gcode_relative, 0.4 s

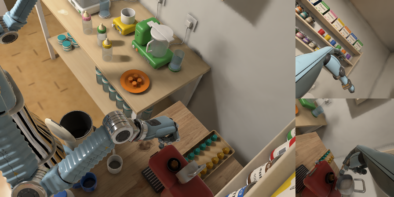R 422 -545 1251, 0 -47 -88, 100 -1 0, 9, tips 17 65 127, 16 112 127, 6 69 81, -9 63 72, -21 61 63. L 538 75 1518, 27 -96 2, -87 -25 -43, 108, tips 16 -23 126, 25 -155 127, 7 -155 127, -11 -156 122, -28 -156 103. Camera 89 -697 1994, 43 36 -83, 78 -62 13

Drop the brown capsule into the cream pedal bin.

T1 G91 G1 X5.4 Y-37.9 Z-38.1 A0.0 B0.0 C0.0 S8.2
T2 G91 G1 X0.0 Y0.3 Z0.0
